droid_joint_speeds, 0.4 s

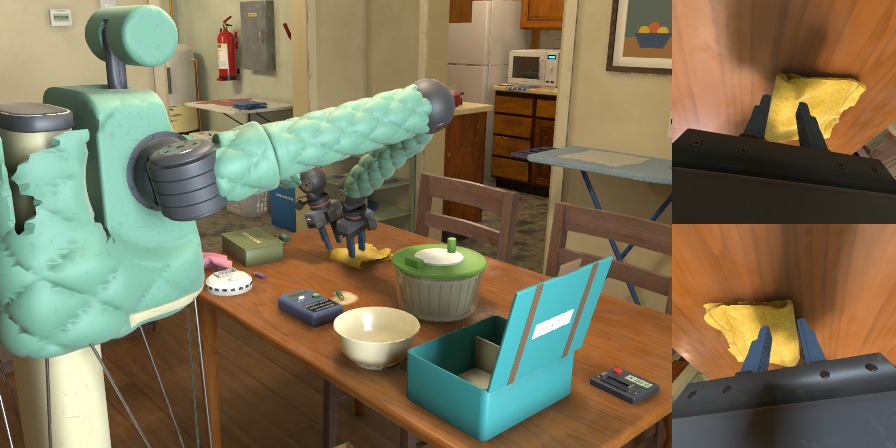R joints 104 15 -127 98 -96 42 171, 787 87 62, 24 19 -95, -96 -8 -26, 34. L joints 77 49 -92 108 68 -66 -26, 783 191 62, 26 -16 -95, 97 4 26, 33. Torso joints 649. Base. Camera -517 -1374 720, 62 74 -28, 76 -64 -1

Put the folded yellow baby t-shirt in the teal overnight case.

[-0.13, 0.01, 0.07, -0.09, 0.03, 0.07, -0.29, 0.69, -0.03, -0.03, -0.04, -0.09, 0.04, 0.06, -0.24, 0.70, -0.002, 0.000, 0.000, 0.000]
